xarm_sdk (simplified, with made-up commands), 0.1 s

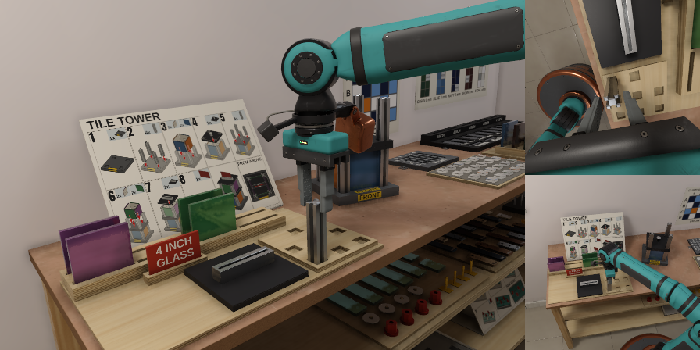R 386 329 128, 0 0 -100, 98 19 0, 38. Base. Camera -189 709 371, 87 -42 -27, -45 -89 -5
arm.set_servo_cartesian([386.4, 329.2, 128.2, -179.8, 0.2, 101.0])
arm.set_gripper_position(292)
base.move(0.0, 0.0, 0.0)

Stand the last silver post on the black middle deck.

arm.set_servo_cartesian([386.4, 329.4, 105.0, -180.3, 0.0, 101.0])
